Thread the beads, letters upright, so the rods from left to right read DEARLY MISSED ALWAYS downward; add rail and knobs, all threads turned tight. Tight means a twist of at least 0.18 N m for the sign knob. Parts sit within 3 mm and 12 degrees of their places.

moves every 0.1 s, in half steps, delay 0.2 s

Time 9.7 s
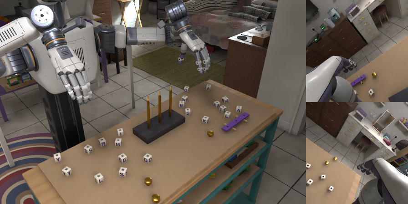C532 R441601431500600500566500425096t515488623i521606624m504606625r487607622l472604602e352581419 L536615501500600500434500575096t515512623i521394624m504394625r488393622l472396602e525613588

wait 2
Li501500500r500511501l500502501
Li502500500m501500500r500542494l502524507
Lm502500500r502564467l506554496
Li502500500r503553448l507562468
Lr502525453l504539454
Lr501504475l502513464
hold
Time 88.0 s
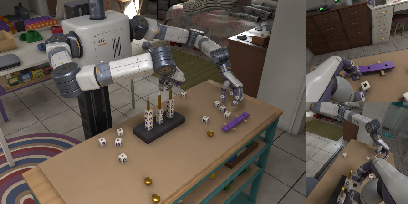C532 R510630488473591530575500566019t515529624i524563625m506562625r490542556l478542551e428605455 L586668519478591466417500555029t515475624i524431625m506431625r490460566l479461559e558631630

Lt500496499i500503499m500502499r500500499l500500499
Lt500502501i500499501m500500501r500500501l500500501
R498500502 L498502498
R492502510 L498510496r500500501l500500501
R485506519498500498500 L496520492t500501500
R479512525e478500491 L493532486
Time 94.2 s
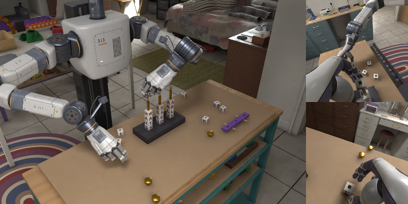C532 R465676441530591527565501424036t515521624i524572625m506572625r490540566l479539559e353614459 L493633482471591529572500570018t515471624i524438626m507437625r489457556l478458551e544622555

R508522508i500496500m500495500 L500534500
Rt500504500i500496500m500495500 L500542502
Rt500504500i500496500m500495500 L500548500
Ri500496500m500495500 L500546500
R500500500t500499500i500495500m500498500 L500538500500498500500t502484495i498508497m499506498
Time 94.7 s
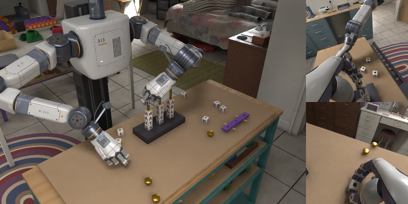C532 R467681443530591527565501424024t515527624i524567625m506565625r490540566l479539559e356617458 L493643482471591529572500570018t515471624i524438626m507437625r489457556l478458551e544627557

Rt500501500i499500500 L500522500t501494498i499503499m500502499
Rt501509498i499497499m500496498r500500499l500501499 Lt500501500i500499500m500499500
Rt502518495i499495498m499493497r500500497l500500498 Lt500503500i501497500m500497500
Rt502523493i499491497m499490496l501500497 Lt500505500i500495500m500495500
Rt502521493i499491497r500500497l501500497 Lt500505500i500493500m500494500r500502504l501502503
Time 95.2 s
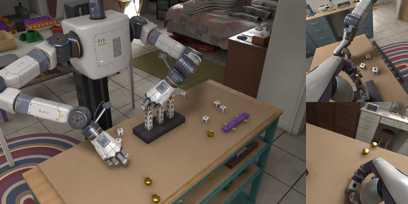C532 R467681443531591527565501424021t515528624i523564625m507563625r490540565l479539559e356617458 L493650482471591529571500570021t515473624i524436626m506436625r489457556l478458551e544632558

Ri499490497m500489496r500500497 L500500500t500503500i500495500m500496500r500501503l500501503
Rl501501498 Lt500500501i500498500r500502507l501502505
R500498500r500500497l500500498 Lt500499500r500501504l500501503
R500486500 Lt500499500l500500502
R502470500m499489495r500501497l500500498 L502500498r500500502l500500502
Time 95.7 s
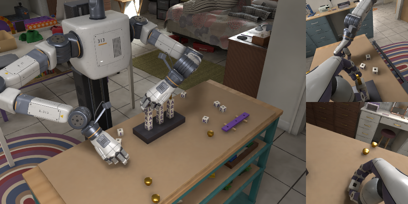C532 R467681443530591527565501424019t515530624i524564625m507563625r490540561l479540555e356617458 L493650482471591529571500570032t515477624i524430626m506430625r490459561l478460555e544632558

R508452506500496500500 L510494490r500500502
R517440515500488500500e504480496 L519488479t500503500i500498500m500498500
R529444523500478500500r500501498l500501499e516478489 L535482471r500500502l501500501
R541454530500468500500 L545480470500496500500l501500501
R547462536500462500500 L548486486500482500500
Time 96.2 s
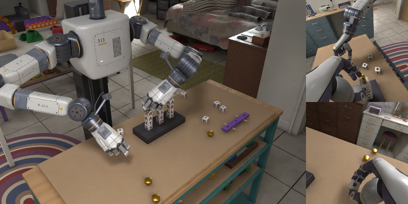C532 R469671445529591528569500427019t515530624i524564625m507563625r490541558l479540553e356614458 L496648479471591529571500570033t515477624i524429626m506429625r490459564l478460558e543630557

R550464540500462500500t501520494r500501499l500501499 L540496507500470500500r500501501l500500501
R552464542500462500500 L541504526500462500500
R552464542500462500500 L539506535500460500500e545512572
R550464540500462498500 L539506537500460500500
R550466542500462500500 L537508537500462500500
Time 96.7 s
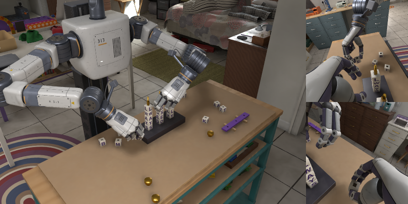C532 R481661455518591536588501453019t515529624i524564625m507563625r490542556l478541551e366611453 L507646479465591522554500584036t515479624i524428626m506428625r490460566l478460559e547629562

R548466542500464500500 L535506537500462500500
R550464544502462500500e566492488 L537506537500462500500
R548466544502462500500e570490489 L537506537500462500500
R548468546500462500500 L537506537500462500500
R546468546500464500500 L537510537502462500500
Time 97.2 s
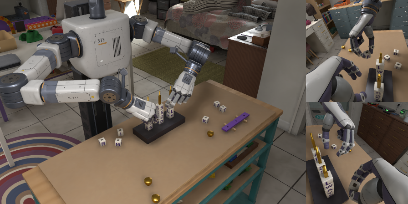C532 R493652466505591541599500486019t515529624i524564625m507563625r490542556l478541551e382611449 L516648488460591509522500598036t515479624i524428626m506428625r490460566l478460559e556631581

R546464546500464500500 L537504535500462500500
R544468548500464500500 L535506537500462500500
R546468550500462500500 L535506539500462500500
R546468550500462500500 L537506537500462500500
R544468550500462500500e583486517 L537508535502462500500e504490556
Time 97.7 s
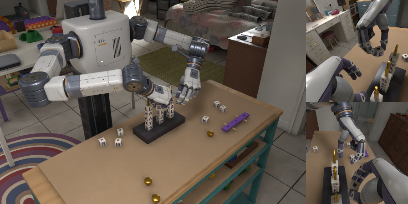C532 R503644477493591540599501516019t515529624i524564625m507563625r490542556l478541551e402609448 L525649496459591496491500600036t515479624i524428626m506428625r490460566l478460559e560632599

R544468548500464500500e583482521 L535508535502462500500e502490552
R544468550500464500500e587484527 L535508537500460500500e500490554
R544468550500464500500e587486533 L535510537500460500500e498494548
R542470550500464500500e585486537 L535510535500462500500e498494546
R534476541500470500500e571490535 L535512535500462500500
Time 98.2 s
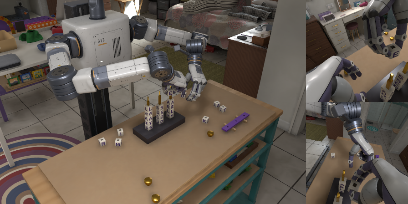C532 R516635491479591535586501550019t515529624i524564625m507563625r490542556l478541551e424606453 L535651506464591481454500589036t515479624i524428626m506428625r490460566l478460559e561630614

R523484527500480500500e547492526 L533512535500462500500
R512490512500490498500e523492513 L533512535502462500500
L533512533502462500500
R500502500500500500500 L531516533500462500500
L533514533500462500500
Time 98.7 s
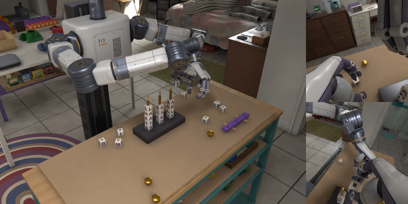C532 R522630499473592530575500566019t515529624i524564625m507563625r490542556l478541551e439603461 L545654515472591470427500568036t515479624i524428626m506428625r490460566l478460559e560628625

R500500500 L533516535502460500500
L533516533502462500500
L531518533500462500500
L531518533500462500500
L533520533502460500500
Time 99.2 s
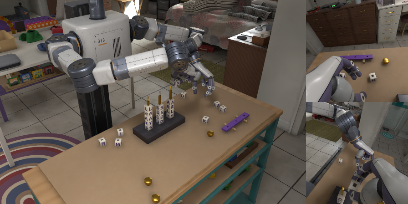C532 R522630499473591530575500566019t515529624i524564625m507563625r490542556l478541551e439603461 L554658523483591463408499539036t515479624i524428626m506428625r490460566l478460559e558629631

L533518533502460498500
L533518533502460498500
L531518531500462500500
L531518531500462500500
L531518533500462500500e500500500
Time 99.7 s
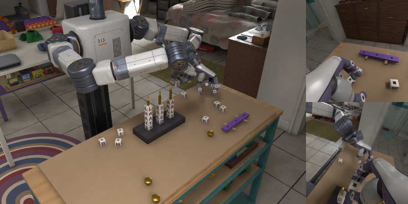C532 R522630499473591530575500566019t515529624i524564625m507563625r490542556l478541551e439603461 L563663531498591460400500505036t515479624i524428626m506428625r490460566l478460559e557630633

L533518531502462500500
L533516531502462500500
L527516525502468500500
L521512519500474500500
L510506512
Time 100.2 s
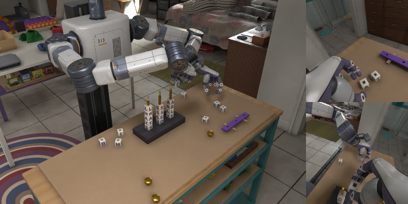C532 R522630499473591530575500566019t515529624i524564625m507563625r490542556l478541551e439603461 L571667539510592461403500474036t515479624i524428626m506428625r490460566l478460559e557632632

L504502504500494500500
hold
hold
R492504510500498500500 L502508496500502500500
R483508521500496500500 L506520494500504500500
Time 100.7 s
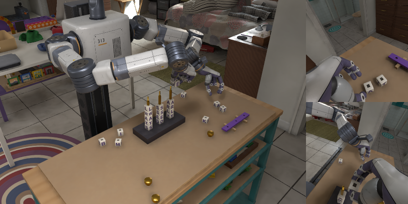C532 R522630499473591530575500566019t515529624i524564625m507563625r490542556l478541551e439603461 L574669542515592463407500462036t515479624i524428626m506428625r490460566l478460559e557633631

R477514527500494500500 L508534490500506498500
R479520525500494498500 L509540486500506498500
R487526517 L509540486
R496530506 L507534486500502500500t500495500i500506500m500504500
R500532500 L504528488
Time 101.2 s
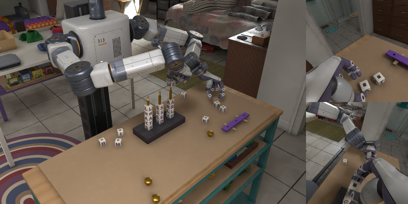C532 R517634504472592529572500569019t515529624i524564625m507563625r490542556l478541551e437606459 L576676539514591462406500466036t515479624i524428626m506428625r490460566l478460559e556635631

R500534500 L502522492i500506500m500504500
R500542500 L502512496t500496500i500506500m500504500
R500550500e500522500 Lt500496500i500506500m500504500
R500548500e500518500 Li500506500m500504500
R500538500t501516495i499493498m499492497e500514500 Lt500501500i499501499m500505500
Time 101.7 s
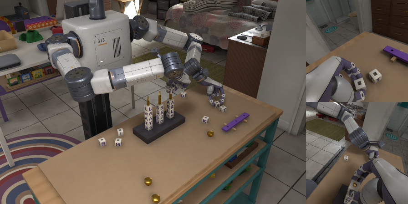C532 R517643504472592529572500569019t515529624i524563625m507563625r490542556l478541551e436611459 L577681537514591462406500466024t515473624i524436626m506433625r490460566l478460559e556638629

R500522500t500505499i500498499m500497499 Lm500505500
Rt500499500i500501500m500501500 Lt500494499i499505499m500501500
Rt500497500i500503500m500503500 Lt501484496i499509498m500503498r500499498l501500498
Rt500495500i500505500m500505500 Lt502477493i499512497m499506497r500500497
Ri500506500m500507500r500499502l500499501 Lt502477493i498512496m499508496l501500497
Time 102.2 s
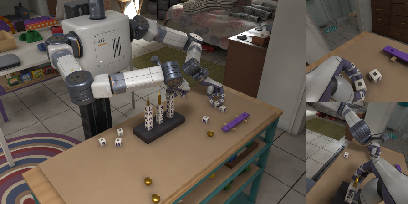C532 R517650504472592529572500569022t515528624i524565625m507564626r490542556l478541551e435614458 L576681537514591462406500466021t515474625i524438626m506437626r490460566l478460559e556638629

Ri500503500m500504500r500498506l501498505 Li498513496m499509496r500500497
Rt500499500r500500505l500499504 Lr500500497l501500498
Rr500499503l500499503 L500498500t503478493l501500498
Rr500500502l500500502 L500486500r500500497l500500498
R502498498 L500470498
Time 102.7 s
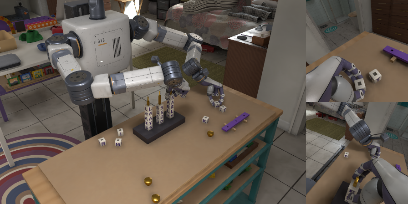C532 R517650504472592529572500569031t515523624i524570625m506570626r490541561l478540555e435614458 L576681537514591462406500466019t514472624i524439626m506437625r490460562l479460556e556638629

R508494490r500500502 L494454494500504500500i497513495r500499497l500500498
R517490479t500498500i500503500m500502500r500500502l500500502 L486448489500510500500e510478496
R525484463 L477454483500522500500t504478493r500499498l500499498
R524482449m500502500r500500502 L473466479500532500500
R496492442500508500500l501500501 L471476477500538500500
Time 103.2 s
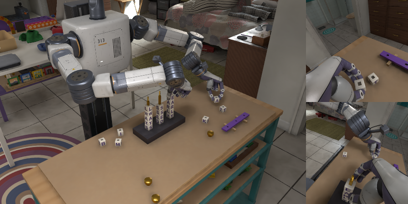C532 R520648501472592529572500569033t515523624i524571625m506571625r490541564l478539558e437614459 L574671535512591461404500471019t514472624i523439626m506437625r490459558l479460553e557635628

R462506439500514500500l501500501e445498470 L467478473500540500500m500508497r500499499l500499499
R431516433500518500500r500499501 L463478471500540500500
R419520431500518500500 L461478469500538500500
R417524433500520500500 L463480471500538500500r500499499
R418524435500520500500 L465480471498540500500
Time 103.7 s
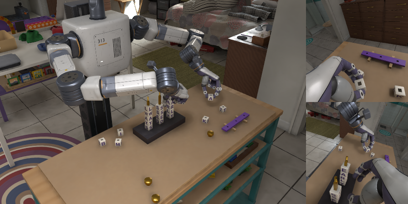C532 R515648487475592531578500563036t515522624i524573625m506572626r490541566l479539559e429613455 L567666529500592460400501501019t515472624i523439626m506437625r490458557l478459551e558632630

R418524435500518502500e399510482 L465480471498540500500
R416526439500518502500e397506488 L465480471500538500500
R410528453500520500500e392508494 L465480469500538500500
R405536472502522500500e384508500 L465482471500538502500
R404540496502522500500 L463480469500538502500
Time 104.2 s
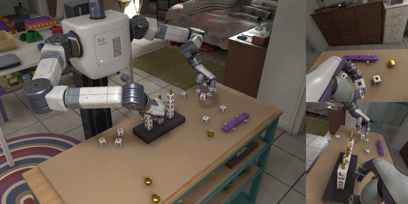C532 R491655469481592535588500547036t515522624i524573625m506572626r490540566l479539559e403616449 L556660521485592463408501538019t515472624i523439626m506437625r490458556l478458551e558629630

R409542521500522502500 L463480471500538500500
R415542537500520502500 L465478469500538500500
R428538545500516500500 L465480471498538500500
R447530538500512500500 L463480469498538500500e507492474
R467518525500508500500 L463480469500540500500
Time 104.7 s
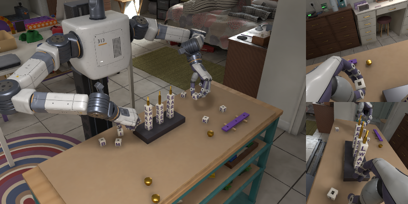C532 R468665472488591539596500529036t515522624i524573625m506572626r490540566l479539559e373618452 L546655514473592470426500567019t515472624i523439626m506437625r490458556l478458551e560629625

R484510511 L465480469500540500500
L465482469500538502500
L465480469500538500500
L463480469500538500500
L463480469500538500500
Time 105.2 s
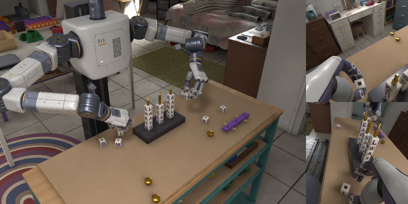C532 R462669477490591539597500525036t515522624i524573625m506572626r490540566l479539559e363619455 L536650506464591481454500589019t515472624i523439626m506437625r490458556l478458551e561628617

L461480467500538500500
L463480467500538500500
L461480469500538500500i498514495m500507497r499499500
L463480469498538500500
L461480469500538500500
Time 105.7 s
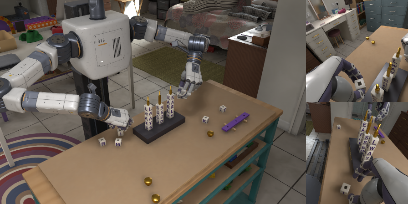C532 R462669476490591539597500525036t515522624i524573625m506572626r490540566l479539559e363619455 L526645498460592495487500599019t515472624i523439626m506437625r490458556l478458551e562628603

L461480469500540502500
L461480469500540500500
L461482469500538500500
L461480467500538500500
L461482467500538500500
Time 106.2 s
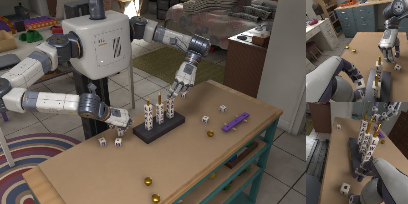C532 R462669476490591539597500525036t515522624i524573625m506572626r490540566l479539559e363619455 L516639491460591508522500598019t515472624i524439626m507437625r490457556l478458551e559627586

L461480469500538500500e475476433
L461480469500538500500e471476433
L461478469500538500500
L461482469500538500500
L461480469500536500500
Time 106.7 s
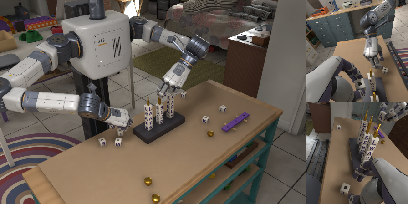C532 R462669477490591539597500525036t515522624i524573625m506572626r490540566l479539559e363618455 L506634483466591521553500585019t515472624i524439626m507437625r490457556l478458551e553623568

L465484473500532500500
L473486481500524500500
L486492491500514500500
hold
hold
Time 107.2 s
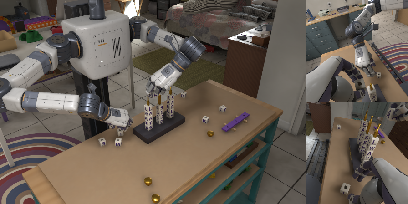C532 R462669476490591539597500525036t515522624i524573625m506572626r490540566l479539559e363619455 L498630477472591530574500568019t515472624i524439626m507437625r490457556l478458551e542618552

hold
hold
hold
R500508504 L490504508500494500500t504478493i498515494m499507498
R500518510 L481508519500490502500
R501532518 L477516525502486502500
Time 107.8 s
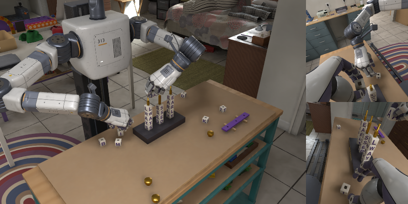C532 R462669476490591539597500525036t515522624i524573625m506572626r490540566l479539559e363619455 L498630477473591531575500566019t515472624i524439626m507437625r490457556l478458551e542617551

R501540520 L479520523502488502500
R499540518 L487528515
R497536516t500505500i500496500m500494500 L494532504500498500500
R496528512 L500534500
R498522510t500505500i500496500 L500534500
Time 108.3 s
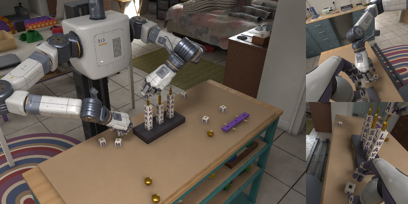C532 R462676480490591539597500525036t515522624i524573625m506572626r490540566l479539559e363621455 L493634482469591529569500572018t515472624i525440626m506437625r490457556l478458551e545623556

Rt500504500i500496500m500494500 L502532500e502512508
R500504502t500504500i500496500m500494500 L500528500t503483495i497511496m500505498
Rt500504500i500496500m500494500 L500518500t501494499i499504499m500502499
Rt500499500i500496500m500500499 Lt500501500i500499500m500499500
Ri500496500 Lt500503500i501497500m500496500
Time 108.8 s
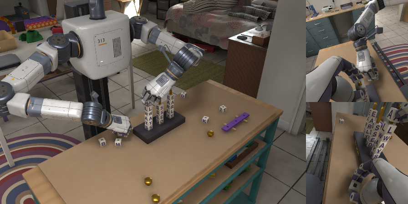C532 R462681482490591539597500525023t515527625i524566625m506564626r490540566l479539559e363623456 L493643482469591529569500573019t515472624i524440626m506437625r490457556l478458551e545627558

Rt500502499i500501500m500497499 Lt500505500i500495500m500494500
Rt501512497i499498499m500493498r500501499l500500499 Lt500505500i500491500m500493500r500502503l500501501
Rt502520495i499495498m499490497r500500497l500500497 Lt500502500i499493500m500496500r500501503l501502505
Rt502524493i499490497m499488495 Lt500499500r500502506l501501504
Rt502522493i499490497r500500497 Li499499500r500500504l501501503
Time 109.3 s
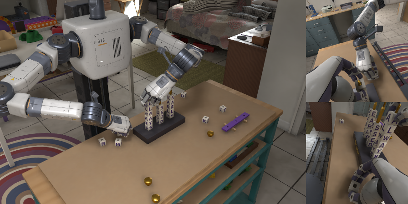C532 R462681482490591539597500525021t515527624i524564625m507563626r490540566l479539559e363623456 L493644482470591529569500572029t515477625i524434626m506432625r490457557l478459551e545627558

Rr500500497l501501498 Ll500500502
R500498500t501521493l501501498 L502498498r500500502
R500486500r500500497l501501498 L508494490i500501500r500500502l500500502
R502468498502498500500r500500497l500500498e502482496 L517490479t500502500i500498500m500498500r500500502
R513444485502496500500 L535484471r500500502l501500502
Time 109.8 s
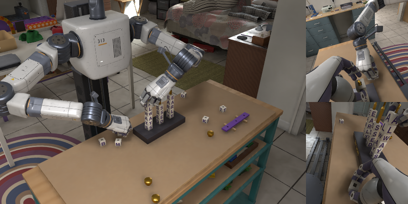C532 R462681482490591539597500525019t515530624i524564625m506563626r491540561l479540555e363623456 L493644482470591529569500572032t515477625i523430626m506430625r490459562l478460556e545627558

R527426471500492500500r499501497l500500498 L551484470500498500500
R546428456500488500500 L564500496500496500500
R562434442500484500500 L573516527r500501501l500500501
R572440437500482502500m499487495r500501499l500501499 L578530551500494500500
R574438441500480502500 L580534561500494500500e543518574
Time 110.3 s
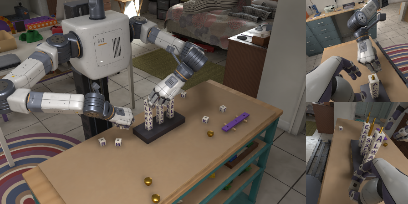C532 R466667477488591539595499530019t515530624i524564625m506563626r490541557l479541552e369619453 L502641477469591528568500573035t515478625i523428626m506428625r490459565l479460559e544624556

R579434461500478500500 L579538567500494500500
R581432483498478500500r500502499e608472492 L577536571500494498500
R579434517498478500500e604466498 L569536575500494498500
R576436545498480500500e596468504 L565534582500494500500
R570444565500482500500e586476511 L551532588500494500500
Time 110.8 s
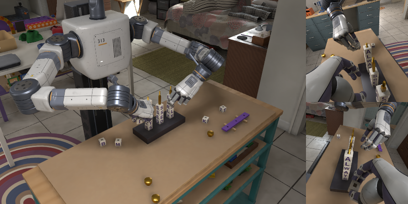C532 R486651465481591537589500546019t515529624i524564625m506562626r490542556l478542551e395615449 L522650492468591526564500577035t515478625i523428626m506428625r490460566l478460559e554629574

R565446574500482500500e583474515 L542530595500494500500e518518601
R561450574500482500500e581472519 L532530601500494500500e514518608
R555454568500484500500e575476521 L526530603500494500500e508514610
R542464550500488498500e555480518 L522522601500494500500e502498610
R525478533 L520526603500494500500e496490612
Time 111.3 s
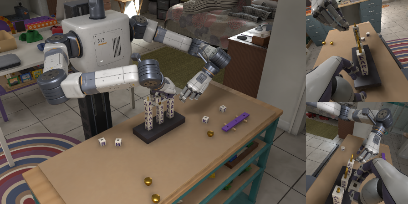C532 R503636480475591532579500561019t515529624i524564625m506562626r490543556l478542551e419608451 L535658516467591524560500580035t515478625i523428626m506428625r490460566l478460559e560634600

R511490516500498500500 L518526603502496500500
L520526603500496500500
L520526599500494500500
L517524591500494500500
L513516570
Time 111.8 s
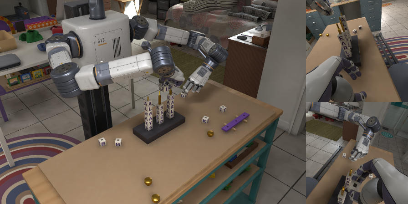C532 R510630488473591531575500566019t515529624i524564625m506562626r490543556l478542551e427604454 L541665542466591522556500583035t515478625i523428626m506428625r490460566l478460559e558631629

L508510544502498500500
L505506518
hold
Rt500521493m500487494
hold
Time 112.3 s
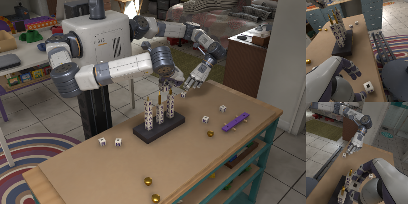C532 R510630488473591531575500566019t515529624i524564625m506562626r490543556l478542551e427605454 L543669558466592521553500585035t515478625i523428626m506428625r490460566l478460559e554625645

R498500502500498500500 L500500500
R492502510500496500500 L496508500
R485506521502494500500 L492518502
R479514527502494498500 L486532505500498500500
R479520527 L482538507500496500500
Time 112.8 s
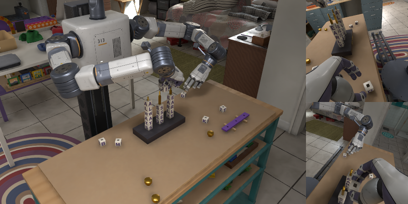C532 R509630489473591530575500567019t515529624i524563625m507562626r490543556l478542551e427605454 L543669558466591521553500585035t515478625i523428626m506428625r490460566l478460559e554625645

R487526517 L482540507
R494530506500498500500 L486534507t500494500i500506500m500505500
R500534502 L490528504
R502536500 L492522504i500506500m500505500
R500542500e494512498 L494512502t500495500i500507500m500505500
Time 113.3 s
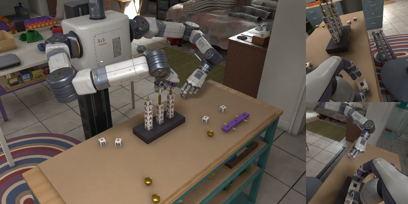C532 R505636494473591530572499569019t515529624i524563625m507562626r490543556l478542551e424609453 L539678559465591521551500586034t515478625i523429626m506429625r490460566l478460559e553626647

R498548500e494518498 Lt500495500i500506500m500505500e500496502
R500546500e496520500 Li500507500m500505500
R500538500t501516495i499494498m499490495 Lt500496499i500504499m500502499
R500524500t500505499i500498500m500496499 Lt501487496i499507497m500505497r500500498l501500498
Rt500499500i500501500m500501500 Lt502478493i498510496m500508496r500500497
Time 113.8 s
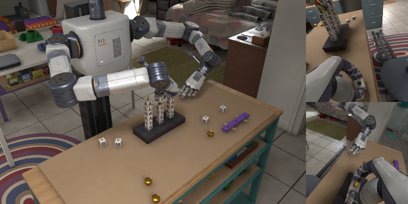C532 R505646494472591530572499569019t514529624i524563625m507562626r490543556l478542551e423613453 L538681560465591521551500586021t515472625i524437626m506436626r490460566l478460559e552626647

Rt500497500i500503500m500503500 Lt503477492i498511496m500509496l501500497
Rt500496500i500505500m500505500 Lt503477492i498512496m499510496r500500497
Rt500496500i500506500m500508500r500498504l500499501 Lr500500497l501500498
Rt501498500i500504500m500505500r500499503l500498505 Ll501500498
Rr500498507l500499504 Lr500500497l500500498
